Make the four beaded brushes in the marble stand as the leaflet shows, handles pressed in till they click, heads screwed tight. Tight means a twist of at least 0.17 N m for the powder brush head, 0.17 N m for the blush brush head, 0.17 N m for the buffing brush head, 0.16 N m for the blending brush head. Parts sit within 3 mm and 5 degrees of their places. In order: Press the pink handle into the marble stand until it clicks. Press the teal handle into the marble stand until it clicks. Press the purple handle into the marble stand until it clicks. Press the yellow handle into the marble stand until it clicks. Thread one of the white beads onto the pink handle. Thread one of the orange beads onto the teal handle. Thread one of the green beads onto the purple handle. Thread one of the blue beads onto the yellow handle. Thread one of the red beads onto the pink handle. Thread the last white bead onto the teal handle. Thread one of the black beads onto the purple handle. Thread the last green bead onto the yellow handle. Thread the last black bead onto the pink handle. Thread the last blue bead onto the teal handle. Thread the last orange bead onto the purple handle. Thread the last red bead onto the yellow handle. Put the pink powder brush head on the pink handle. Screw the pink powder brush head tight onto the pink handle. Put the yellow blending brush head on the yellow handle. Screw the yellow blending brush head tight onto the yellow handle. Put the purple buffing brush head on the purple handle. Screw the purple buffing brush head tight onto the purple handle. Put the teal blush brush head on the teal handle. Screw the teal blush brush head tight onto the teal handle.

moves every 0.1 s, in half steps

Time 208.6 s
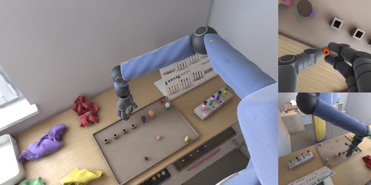C552 R468798442502600503437503422007t500484676i515516678m485511678e564664445

R540460504500492500500
R570462512500486500500
R592472516501482498500e583470520
R601476520500480500500i500497499e589470519
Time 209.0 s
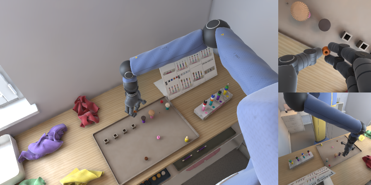C552 R483792445501600504445504416007t500484676i515516678m485511678e578657449

R600478519500480500500
R600478519498480499500m500498500
R600476518499478497500
R604476519501478498500
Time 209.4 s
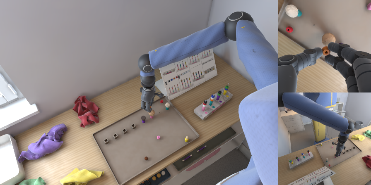C552 R505787449501600504460504409007t500484676i515516678m485511678e600652451

R602476519500480500500m500497499e597478498
R602476519498480499500t500504499i500496499e594474494
R600476518500480500500
R600478518501480498500i500497499
